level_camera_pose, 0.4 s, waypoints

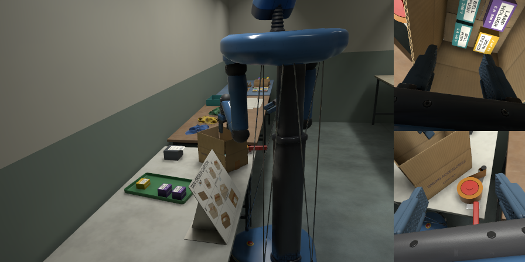R 464 525 2037, -89 45 -4, -5 -2 100, 94. L 148 612 1914, -5 97 25, -78 11 -61, 60. Base. Camera 850, -2 30 95, 100 7 0
R616631759411545496495498600094 L537653729495597525422511439060 B500500500

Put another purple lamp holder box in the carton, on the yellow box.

L510646719477595523452509413077
